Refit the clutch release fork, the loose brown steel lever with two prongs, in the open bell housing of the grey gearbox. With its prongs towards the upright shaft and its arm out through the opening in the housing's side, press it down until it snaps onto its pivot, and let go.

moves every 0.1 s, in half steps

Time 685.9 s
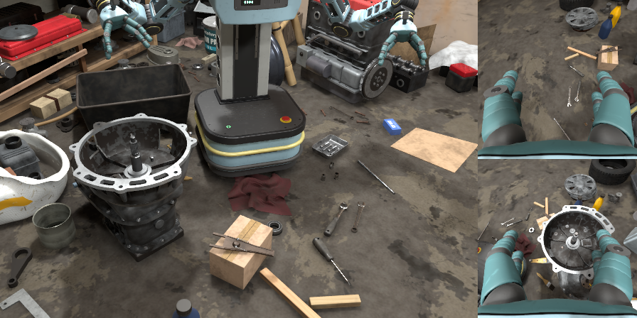C537 R419629571548564440420504440112t519434631i519566631m481566631r481434631e420639659 L638642587487561422405514527112t519566631i519434631m481434631r481566631e611648687

hold
R502500499501500498500
R513498489500498492500
R534494472499496479500
R560488454500492461500
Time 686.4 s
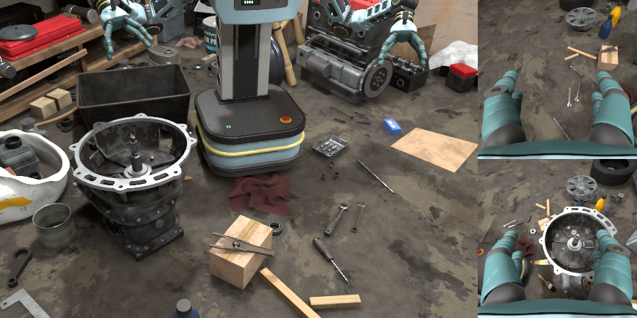C537 R421629569551562441421508440112t519434631i519566631m481566631r481434631e419639658 L638642587487561422405514527112t519566631i519434631m481434631r481566631e611648687

R587482436505490443500
R613472424511486426500e483512440
R635464418523482413500e479510428
R652454418536478402500e478506418
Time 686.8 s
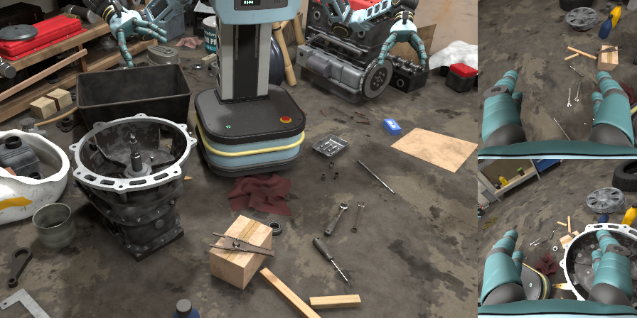C537 R438625558574542448434538436112t519434631i519566631m481566631r481434631e417641649 L638643587487561422405514527112t519566631i519434631m481434631r481566631e611648687

R661448422554474396500e481504406
R664446427573472395500e483498400
R660452432593470398500e483492398
R652466434611470407500e485484401
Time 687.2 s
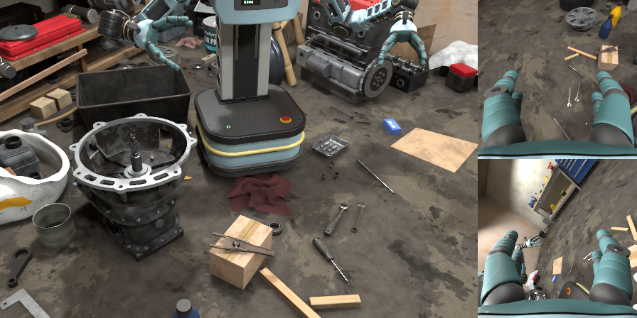C537 R466616546595507471480586453112t519434631i519566631m481566631r481434631e413641633 L638643587487561422405514527112t519566631i519434631m481434631r481566631e611648687

R638486437627470419500e486476405
R624512435638474433500e485468413
R606538435642480446500e485462424
R586566434643488461500e484458434
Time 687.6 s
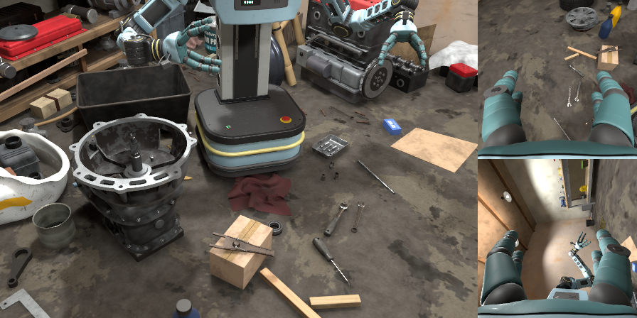C537 R485614538597484483518597514112t519434631i519566631m481566631r481434631e411636618 L638643587487561422405514527112t519566631i519434631m481434631r481566631e611648687

R562588436638496472500e484456444
R538602440629504482500e483454456
R518608447617512489500e482454464
R501604455599516493500e484458473
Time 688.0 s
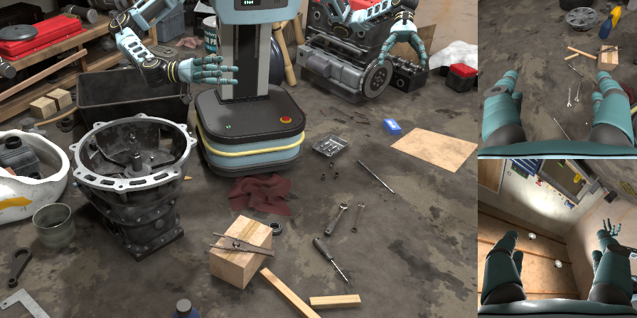C537 R496628527595485474530556577112t519434631i519566631m481566631r481434631e409630609 L638643587487561422405514527112t519566631i519434631m481434631r481566631e611648687

R491592464582516497500e487464480
R486574474560514499500e489472485
R486550484539510502500
R492526492520506501500
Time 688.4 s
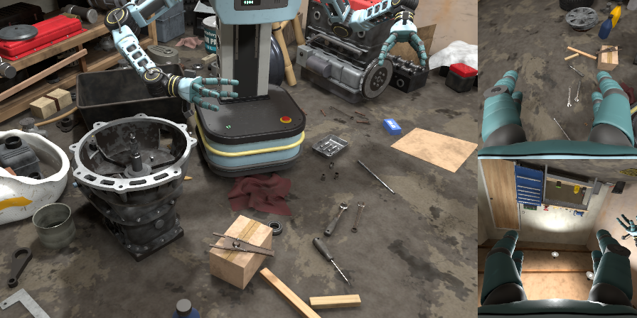C537 R494644520592498461538515591112t519434631i519566631m481566631r481434631e408625606 L638643587487561422405514527112t519566631i519434631m481434631r481566631e611648687

hold
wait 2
R499498502
hold
hold
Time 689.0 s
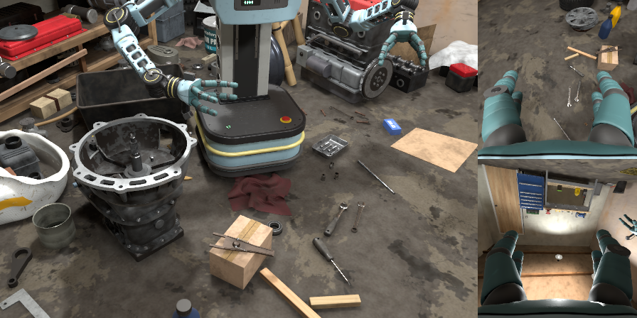C537 R494645520592500460539512591112t519434631i519566631m481566631r481434631e407624606 L638643587487561422405514527112t519566631i519434631m481434631r481566631e611648687

R503498497505502497500
R512494487515506489500
R523492475530510481500e513508483
R534490464545514470500e520510472
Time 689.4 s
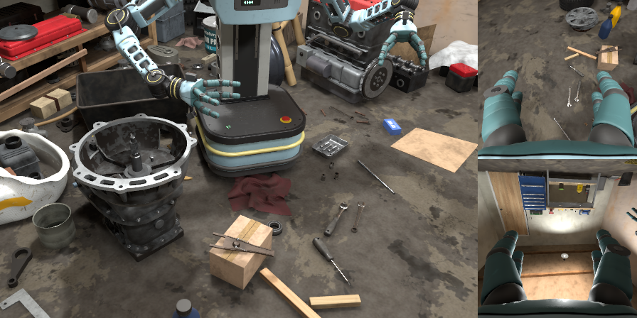C537 R496644517590498457543500590112t519434631i519566631m481566631r481434631e408625605 L638643587487561422405514527112t519566631i519434631m481434631r481566631e611648687

R548492452560518462500e527510461
R562496446574520455500e535510451
R579502444589520451500e543506439
R595512446604518451500e550498428
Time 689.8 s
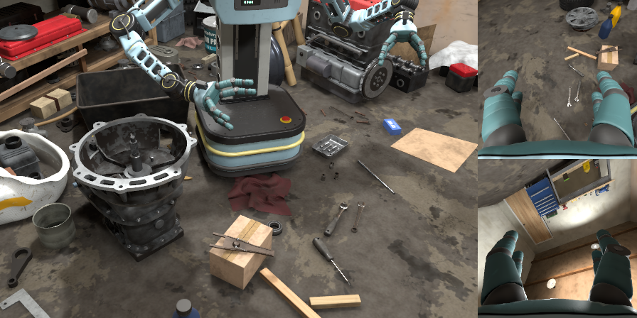C537 R506644508584497446546453575112t519434631i519566631m481566631r481434631e414627598 L638643587487561422405514527112t519566631i519434631m481434631r481566631e611647687

R609524454615516454500e556488420
R618534467624516460500e562474413
R620546484628518467500e567458410
R612556500631522481500e569438409
